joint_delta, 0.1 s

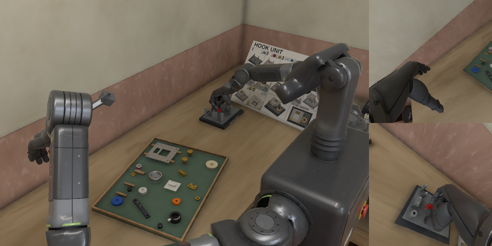R joints 102 62 -117 68 102 -40 5, 581 -478 46, -5 6 -100, 100 0 -5, 7, tips 18 31 107, 18 60 108, 6 45 64, -10 42 57, -22 41 52. L joints 89 58 -43 101 72 -104 33, 480 332 326, 0 0 -100, -100 0 0, 96, tips 15 12 123, 21 -106 124, 4 -106 125, -13 -107 122, -28 -104 102. Torso joints 288. Base. Camera -129 634 845, 53 -65 -55, -78 -63 -1

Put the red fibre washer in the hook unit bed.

R496499500498500504500496t500502499i501496498m500500501r500500500l500500500 L500500500499500500500500 B500500500
